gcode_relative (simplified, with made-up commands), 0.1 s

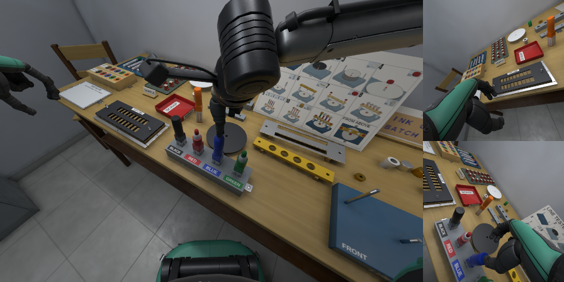R 417 -31 180, -1 -1 -100, 100 -4 -1, 38, tips 16 20 124, 24 73 125, 6 73 126, -10 41 66, -22 39 59. L 485 425 205, 0 0 -100, -98 19 0, 48, tips 15 -15 124, 23 -78 125, 7 -78 125, -10 -40 66, -21 -39 59. Base. Camera 168 -2 427, 63 -2 -78, -3 -100 1

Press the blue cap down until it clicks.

T1 G91 G1 X1.0 Y-0.1 Z0.3 A0.0 B0.0 C0.0 S38.1
T2 G91 G1 X0.0 Y0.0 Z0.0 A0.0 B0.0 C0.0 S47.5
